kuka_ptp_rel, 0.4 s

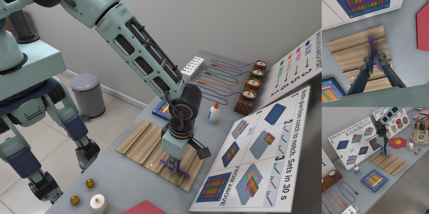R joints -14 64 5 71 -6 46 14, 615 169 32, 0 -1 -100, 10 -100 1, 14. Torso joints 430. Base. Camera 762 -125 606, -42 58 -69, 79 61 3

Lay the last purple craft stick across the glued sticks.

PTP_REL {A1 0.03, A2 -0.73, A3 0.03, A4 0.34, A5 0.03, A6 0.38, A7 -0.02}
GRIP(8.3)
